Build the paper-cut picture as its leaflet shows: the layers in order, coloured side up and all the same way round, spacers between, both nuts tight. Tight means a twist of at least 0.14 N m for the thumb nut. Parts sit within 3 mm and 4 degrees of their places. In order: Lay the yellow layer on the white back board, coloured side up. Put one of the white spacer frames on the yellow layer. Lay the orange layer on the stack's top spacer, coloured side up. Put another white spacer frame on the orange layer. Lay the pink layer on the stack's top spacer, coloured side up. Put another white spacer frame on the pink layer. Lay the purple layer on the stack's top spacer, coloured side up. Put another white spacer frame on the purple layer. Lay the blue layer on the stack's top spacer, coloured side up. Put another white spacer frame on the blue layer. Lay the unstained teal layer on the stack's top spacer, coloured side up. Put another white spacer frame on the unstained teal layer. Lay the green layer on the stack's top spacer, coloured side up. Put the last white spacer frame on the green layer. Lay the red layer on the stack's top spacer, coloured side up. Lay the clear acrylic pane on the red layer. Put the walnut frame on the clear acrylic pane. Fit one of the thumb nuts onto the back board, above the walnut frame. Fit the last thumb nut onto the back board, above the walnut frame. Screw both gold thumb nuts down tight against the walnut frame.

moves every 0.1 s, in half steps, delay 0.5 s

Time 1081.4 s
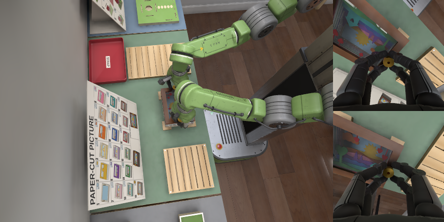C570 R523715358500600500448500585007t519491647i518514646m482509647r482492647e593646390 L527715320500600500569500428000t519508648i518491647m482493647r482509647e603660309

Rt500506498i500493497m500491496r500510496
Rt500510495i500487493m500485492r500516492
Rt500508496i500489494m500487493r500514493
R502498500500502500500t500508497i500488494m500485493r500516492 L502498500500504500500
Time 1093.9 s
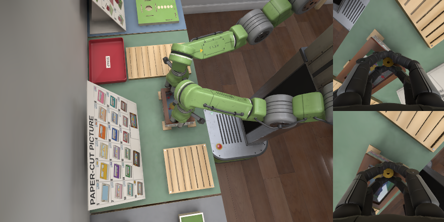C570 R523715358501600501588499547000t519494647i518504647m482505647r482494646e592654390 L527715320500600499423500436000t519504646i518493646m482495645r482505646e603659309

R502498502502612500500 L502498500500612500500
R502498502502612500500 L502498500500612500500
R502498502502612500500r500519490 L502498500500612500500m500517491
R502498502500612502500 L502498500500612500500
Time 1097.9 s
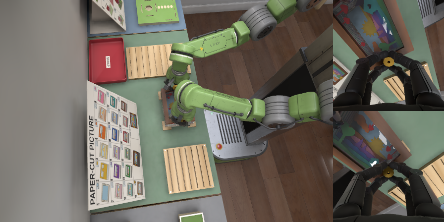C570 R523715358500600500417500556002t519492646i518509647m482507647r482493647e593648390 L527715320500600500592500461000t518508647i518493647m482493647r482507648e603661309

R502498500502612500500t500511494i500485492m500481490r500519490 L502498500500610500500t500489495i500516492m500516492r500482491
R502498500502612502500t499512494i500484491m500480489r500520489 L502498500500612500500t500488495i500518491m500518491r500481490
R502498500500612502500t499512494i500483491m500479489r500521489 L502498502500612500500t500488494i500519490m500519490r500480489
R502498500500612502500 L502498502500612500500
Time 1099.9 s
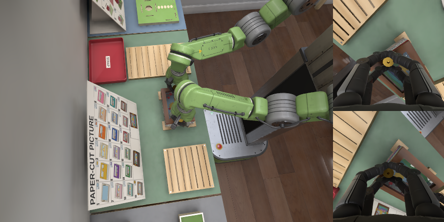C570 R523715358502600500557499418000t518495645i518505645m482506647r482496647e592657390 L527715320500600500428501569000t519505646i518494646m482495646r482505646e603656309

R502498500500606500500t500498499i500502499m500497496r500499498 L500500500500606500500t500502499i500502498m500501498r500497497
R502500500500538500500t500491500i500512502m500507499r500487501 L502500500500538500500t500510501i500491501m500490501r500509500
R500500500500450500500t500491501i500513503m500509500r500486502 L502498500500450500500t500510501i500489501m500487502r500512501
R502498502500400500500t500493501i500512503r500488502 L500498502500400500500t499510501i500487502m500486502r500514502
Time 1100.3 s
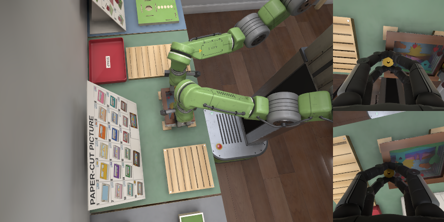C570 R523715358502600500477500403000t518496645i518503644m482505647r482499645e592658390 L527715320500600499502501600000t519504646i518495646m482496646r482505646e604654309

R502498502498388500500m500505500r500493501 L502500502500388500500t500504500i500493501m500493501r500508501
R502498500498388500500i500502501 L502498502500388502500t500501500i500498500m500498500r500502500
R502498500500388500500r500499500 L504498499500388502500r500499500
R502500500500388500500 L502498500500388500500
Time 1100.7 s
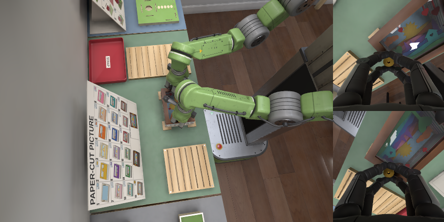C570 R523715358501600499437500422003t518489646i518508645m482510646r482493645e592659390 L527715320500600499545501589002t519510646i518492645m482493645r482508645e604653309

R502500500500388500500i500500499 L502498500500388500500
R502498500498388500500 L502500500500388500500
R502498502498390500500 L502500502498390500500
R502498502500390500500 L500498502498388500500
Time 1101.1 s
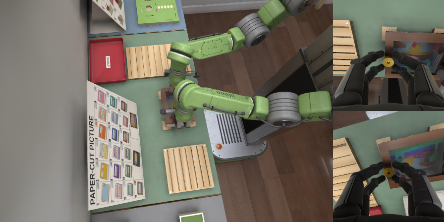C570 R523715358502600500514499401016t518484647i518516647m482516646r482484646e592657390 L527715320500600499466501594017t519516646i518483646m482483646r482517646e604655309

R502498500500388500500 L502498502500388502500
R502500500498388500500 L502500500500388502500
R502500502498388500500 L502498500500388500500
R502498502500388500500 L500498500500388500500
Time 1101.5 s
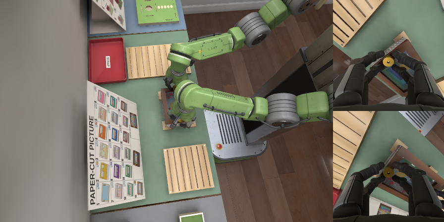C570 R523715358502600500583499444016t518484647i518516646m482516646r482484646e592656390 L527715320500600500408500538016t519516646i518484646m482483646r482516646e603657309

R502498500500388500500 L502500500500390500500
R502500500498388500500 L502498500500390500500
R502498500498388500500 L502498500500388500500
R502498502498390500500 L502498502500388500500
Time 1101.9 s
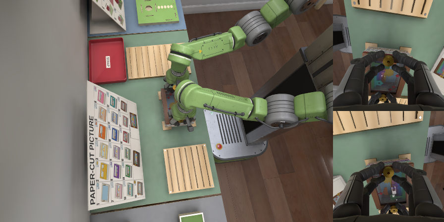C570 R523715358501600501597498523016t518484647i518516646m482516646r482484646e592654390 L527715320500600499410500457016t519516646i518484646m482483646r482516646e603659309

R502498502498388500500t500502500i500499500m500499500r500501500 L502500502500388500500t500499500i500501500m500501500r500499500
R502498502498388500500t500505500i500496500m500496500r500504500 L502498502500388500500t500496500i500504500m500505500r500495500
R502498500500388500500t500505500 L502498500500388500500t500496500
R502500500500388500500t500505500i500496500m500496500r500504500 L502498500498388502500t500496500i500504500m500505500r500495500
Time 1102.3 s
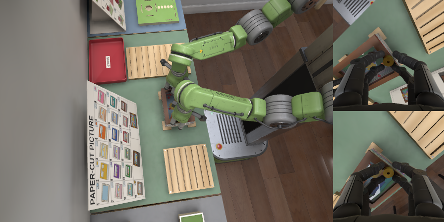C570 R522715358501600501549499587016t518484647i518516646m482516646r482484646e592653390 L527715320500600500470500405016t519516646i518484646m482483646r482516646e603660309

R502498500498392500500t500505500i500496500m500496500r500505500e498478500 L502500500498392502500t500496500i500504500m500505500r500495500e500506500
R502498502498426500500t500505500i500496500m500496500 L502500500500426500500t500496500i500504500m500505500r500495500
R502498502500470500500t500505500i500496500m500496500r500505500 L502498500500470500500t500496500i500504500m500505500r500495500
Rt500500499i500496500m500496500r500505500 L502498500500494500500t500496500i500504500m500505500r500495500
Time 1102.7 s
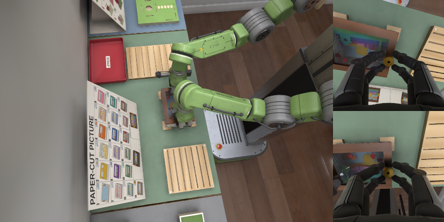C570 R523715358500600500468500595011t518487647i518514646m482514646r482486646e593651390 L527715320501600500551500414012t519514646i518486646m482486647r482514647e603661309

Rt500499499i500495500m500495500r500505500 Lt500496500i500505500
Rt500502499i500499500m500499500r500501500 Lt500499499i500501499m500502499r500498499
Rt500507498i500495497m500494497r500506497 Lt500496498i500506497m500507496r500493496
R502500500500518500500t500509497i500492496m500492496r500508495 L500498502500516500500t500494497i500508496m500510495r500490495
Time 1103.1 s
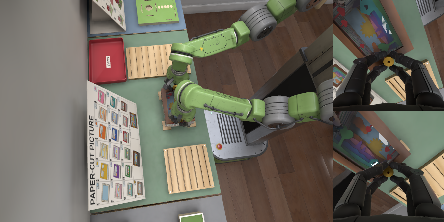C570 R523715358500600500418500557001t518493647i518510646m482510646r482491646e593648390 L527715320500600499592500461003t519509646i518490646m482491647r482508647e603662309

R502500500500560500500 L500498502500560500500
R502498502500596502500t500508497i500492496m500492496r500508496 L502498500500596500500t500494497i500508496m500510495r500490495
R500498502502610502500t500509496i500490495m500490495r500510495 L502498500500610500500t500493496i500510495m500512494r500488494
R500498502502610500500t500510495i500488494m500488494r500512494 L502498500500612500500t500492496i500513494m500514493r500486493
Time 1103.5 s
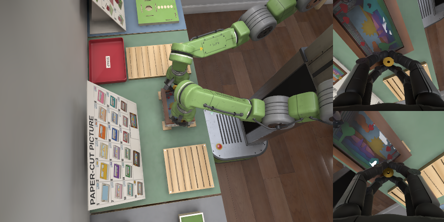C570 R523715358500600500418500557000t518493647i518507646m482507647r482494647e593648390 L527715320500600499592499461000t519507646i518492646m482493647r482506647e603662309

R502498502500612500500t500511494i500486493m500486493r500514493 L502498500500612500500t499491495i500515493m500516492r500484492
R502498500500612502500t500512494i500484492m500484492r500516492 L502498500500612500500t499490495i500516492m500518491r500482491
R502498500502612500500t499514493i500483491m500483491r500518491 L502498500500612500500t500489495i500518491m500519490r500480490
R502498500502612500500r500517491 L502498500500612500500
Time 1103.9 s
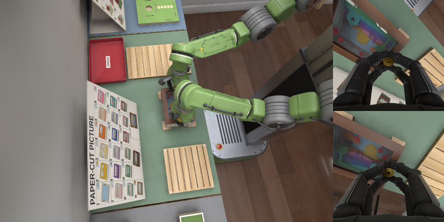C570 R523715358500600501464499593000t519495647i518507646m482506646r482494646e593650390 L527715320500600499555499416000t519505646i518493646m482494646r482506646e603661309

R502498500500612500500 L500498500500612498500
R500498500500612502500 L500498500500612498500
R500498500502612500500 L502498502500612500500
R502498500502612500500 L502498500500612500500
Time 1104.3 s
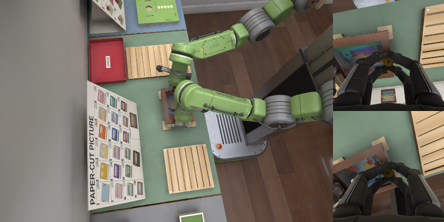C570 R523715358500600501535499594000t519496646i518506646m482506646r482495645e593651390 L527715320500600499485499401000t518505645i518494646m482495646r482506646e603660309

R500498500502612500500 L502498500500612500500m500519490
R502498500500612500500 L502498500500612500500
R502498502500612502500 L502498500500612500500
R502498502502612502500 L502498500500612500500
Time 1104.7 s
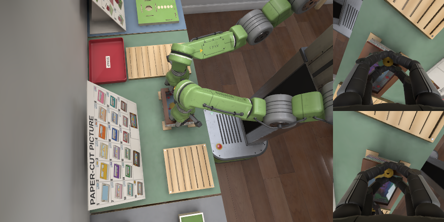C570 R523715358501600501596498527000t518496646i518506646m482506646r482495645e592654390 L527715320500600499412500453000t519504645i518493646m482495646r482505646e603659309

R502498502502612500500 L502498500500612500500
R502498502500612500500 L502498500500612500500
R503498504500612500500 L502498500500612500500
R503498504500612500500 L502498500500612500500
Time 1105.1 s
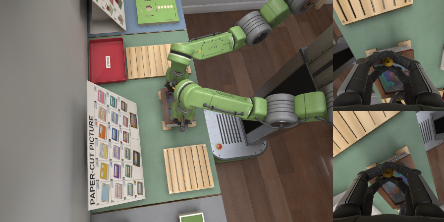C570 R523715358501600500585499447000t518496646i518506646m482506646r482496645e592656390 L527715320500600499406501534000t519504646i518493646m482495646r482505646e603657309

R502498502502612500500i500482491 L502498500500612500500t499489494
R502498502502612500500t500511494i500483492m500484492r500515492 L502498500500612500500t499490495i500517492m500518491r500482490
R502498502500612500500t500504497i500492496m500492496r500507496 L500498500500612500500t500497497i500508495m500508495r500491494
R503498504500578500500t500493500i500503500m500504500r500495500 L500498500502578500500t500507500i500496500m500496500r500504499
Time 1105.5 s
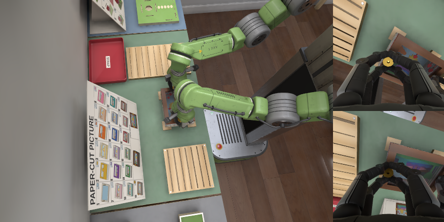C570 R523715358501600500519499402000t518496646i518507646m482506646r482496645e592658390 L527715320500600499462501592000t519504646i518494646m482495646r482505646e604656309

R502498502500494500500t500489501i500509501m500509501r500489502 L502498500500494500500t500511501i500491501m500489501r500510500
R504500501500422500500t500490501i500509501r500489502 L502498500500420500500i500491502
R504500501498392500500i500508501r500491502 L502498502500392500500i500493501m500492501r500507501
R502498502498386500500i500503500r500496500 L500498502500388500500
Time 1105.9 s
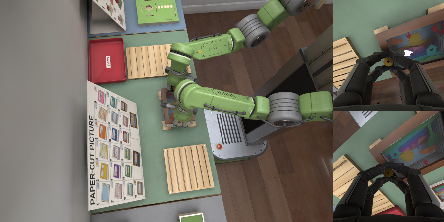C570 R522715358501600499440500420000t519496646i518507646m482507646r482496645e592659390 L527715320500600499542501591000t518505646i518494646m482495646r482506646e604654309

R500498500500388500500i500501500 L502500502500388500500
R502500500500388500500 L502500500500388500500
R502500500500388500500 L502498500498388500500
R502498500500388500500 L502498500498388500500
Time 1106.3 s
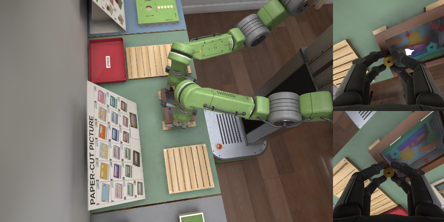C570 R523715358501600500462500407013t519485647i518514646m482514647r482486647e592659390 L527715320500600500517500598013t518515646i518486647m482486647r482514646e604654309

R502498500500388500500 L502500500500388502500
R502500502500388500500 L502498502500388502500
R502498500498388500500 L502498502500388500500
R502498500498388500500 L502498502500388500500
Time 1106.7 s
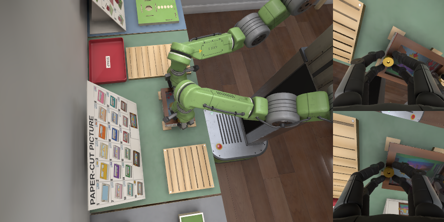C570 R523715358502600500552499415016t519484647i518516646m482516647r482484647e592657390 L527715320500600499431501573016t518516647i518484646m482484647r482516647e603656309

R502498502500388500500 L502500500500388500500
R502498500500388500500 L502500500500388500500
R502498500500388500500 L502498500498388500500
R502500500498388500500 L502498500498388500500
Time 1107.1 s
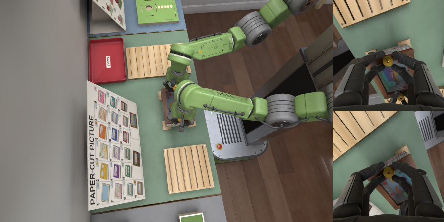C570 R523715358501600501598499481016t519484647i518516646m482516647r482484647e592655390 L527715320500600500400500498016t518516647i518484646m482484647r482516647e603658309

R502500502498388500500 L502498500500388500500
R502498502500388500500 L502500500500388502500
R502498502500388500500 L500498502500388502500
R502498500498388500500t500505500i500496500m500495500r500504500 L502498502500388500500t500496500i500504500m500505500r500496500
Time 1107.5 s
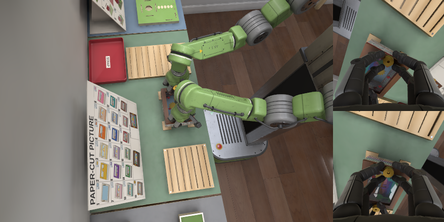C570 R522715358501600502580499560016t519484647i518516646m482516647r482484647e592654390 L527715320500600499434500425016t518516647i518484646m482484647r482516647e603659309

R502498500498388500500i500495500r500505500 L502498500500388500500t500495500i500505500r500495500
R502500502500388500500t500506500m500494500r500505500 L502500500500388500500t500495500m500505500r500495500
R502498502500388500500t500506500i500495500m500494500r500505500 L502500500500388502500t500495500i500505500m500506500r500495500
R502498500498404500500t500505500i500495500m500494500r500505500 L502498500500404502500t500495500i500505500m500505500r500495500
